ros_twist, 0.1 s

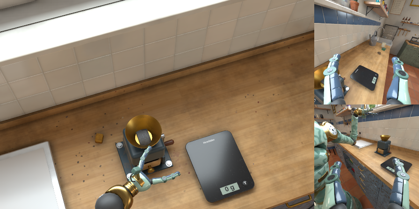R 317 -85 244, -11 99 -7, 99 12 4, 83, tips 0 -50 96, 0 49 97. L 328 337 379, 93 -35 -7, -34 -93 11, 83, tips 0 50 96, 0 -49 97. Camera -40 196 1441, 42 19 -89, 43 -90 2

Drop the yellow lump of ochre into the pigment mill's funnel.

right_twist: {linear: {x: -0.002, y: 0.002, z: -0.031}, angular: {x: 0.00, y: 0.00, z: 0.00}}
right_gripper: {position: 0.083}
right_thumb: {thumb_x: 0.000, thumb_y: 0.000, thumb_z: 0.000}
right_index: {index_x: 0.000, index_y: 0.000, index_z: 0.000}
left_twist: {linear: {x: 0.002, y: 0.003, z: -0.045}, angular: {x: 0.00, y: 0.00, z: 0.00}}
left_gripper: {position: 0.083}
left_thumb: {thumb_x: 0.000, thumb_y: 0.000, thumb_z: 0.000}
left_index: {index_x: 0.000, index_y: 0.000, index_z: 0.000}
